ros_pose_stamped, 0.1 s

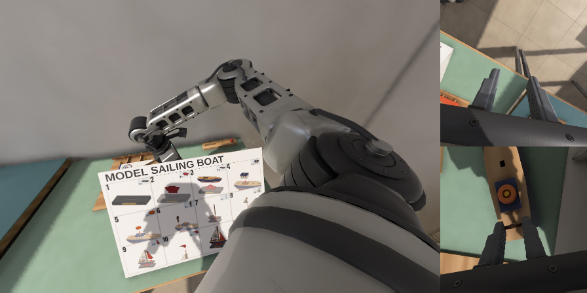R 441 -304 942, -15 -41 -90, -93 37 -1, 23. L 341 270 1172, 0 0 -100, 37 93 0, 38. Base. Head -54 39. Camera 91 -69 1352, 46 -62 -63, -80 -59 0
right_pose: {position: {x: 0.4411, y: -0.3036, z: 0.9419}, orientation: {x: 0.548, y: -0.807, z: 0.129, w: 0.181}}
right_gripper: {position: 0.0233}
left_pose: {position: {x: 0.3408, y: 0.2704, z: 1.1718}, orientation: {x: -0.188, y: -0.982, z: 0.001, w: 0.001}}
left_gripper: {position: 0.0381}
base: {forward: 0.0000, left: 0.0000, turn_left: 0.000}
head: {pan: -0.934, tilt: 0.681}

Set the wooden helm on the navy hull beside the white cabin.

right_pose: {position: {x: 0.4411, y: -0.3037, z: 0.9420}, orientation: {x: 0.547, y: -0.806, z: 0.132, w: 0.183}}
right_gripper: {position: 0.0002}
left_pose: {position: {x: 0.3408, y: 0.2704, z: 1.1718}, orientation: {x: -0.187, y: -0.982, z: 0.001, w: 0.001}}
